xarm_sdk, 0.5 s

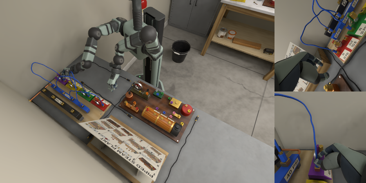R 700 -165 81, 78 1 -62, 2 -100 1, 0, tips 16 35 104, 16 50 106, 5 37 54, -8 36 48. L 462 234 153, 11 28 -95, -94 -29 -19, 14, tips 13 -21 104, 13 -58 105, 5 -36 62, -9 -34 56. Base. Camera 637 774 994, -29 -43 -86, -78 62 -5
right.set_servo_cartesian([699.9, -165.2, 80.9, 179.1, -51.5, 1.7])
right.set_gripper_position(0)
right.move_thumb(15.8, 35.3, 103.6)
right.move_index(15.8, 50.4, 106.2)
right.move_middle(5.0, 37.5, 54.0)
right.move_ring(-8.3, 35.5, 47.7)
left.set_servo_cartesian([462.4, 234.1, 152.8, -168.5, 13.3, -69.9])
left.set_gripper_position(145)
left.move_thumb(12.6, -20.9, 104.2)
left.move_index(12.8, -58.2, 105.1)
left.move_middle(5.5, -36.3, 62.2)
left.move_ring(-8.6, -33.5, 55.6)
base.move(0.0, 0.0, 0.0)

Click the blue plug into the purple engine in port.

right.set_servo_cartesian([699.3, -164.0, 81.6, 179.2, -51.6, 1.8])
right.set_gripper_position(150)
right.move_thumb(12.6, 20.6, 104.6)
right.move_index(12.3, 58.9, 104.9)
right.move_middle(5.0, 36.8, 62.0)
right.move_ring(-8.2, 33.4, 55.3)
left.set_servo_cartesian([461.9, 234.6, 152.5, -168.5, 13.3, -70.0])
left.set_gripper_position(147)
left.move_thumb(12.6, -21.0, 104.2)
left.move_index(12.7, -57.8, 105.1)
left.move_middle(5.4, -36.4, 62.6)
base.move(0.0, -0.2, 0.0)
